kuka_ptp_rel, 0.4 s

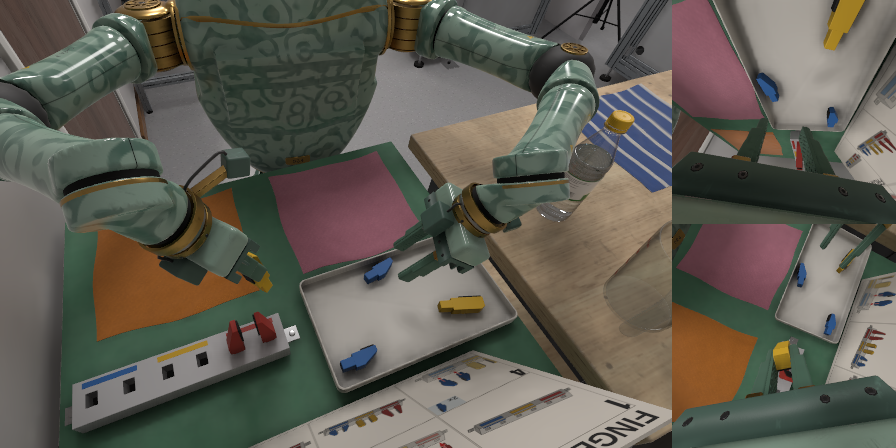R joints 111 32 -81 78 150 -111 -51, 571 -118 172, -10 39 -91, 70 68 21, 17. L joints 108 38 -89 85 146 -88 150, 564 108 112, -10 -54 -84, 98 -18 0, 44. Torso joints 221. Base. Camera 835 -77 595, -59 16 -80, 21 98 4

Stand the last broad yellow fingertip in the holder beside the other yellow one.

R: PTP_REL {A1 2.44, A2 0.39, A3 -8.64, A4 -12.69, A5 -1.74, A6 -2.77, A7 17.08}
R: GRIP(0.1)
L: PTP_REL {A1 4.74, A2 -5.98, A3 -10.41, A4 -7.86, A5 -10.64, A6 -11.57, A7 5.20}
